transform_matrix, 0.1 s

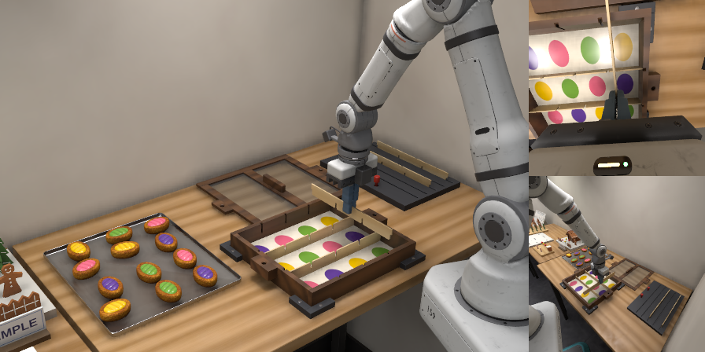R 194 -392 90, 0 0 -100, -93 -37 0, 2. Base. Camera 764 860 869, -25 -85 -46, -96 28 1
matrix: 0.368 -0.930 -0.001 0.194 -0.930 -0.368 -0.003 -0.392 0.002 0.002 -1.000 0.090; gripper: 0.002
base: 0.000 0.000 0.000

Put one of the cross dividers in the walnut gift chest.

matrix: 0.368 -0.930 0.002 0.204 -0.930 -0.368 0.000 -0.378 0.001 -0.002 -1.000 0.084; gripper: 0.000
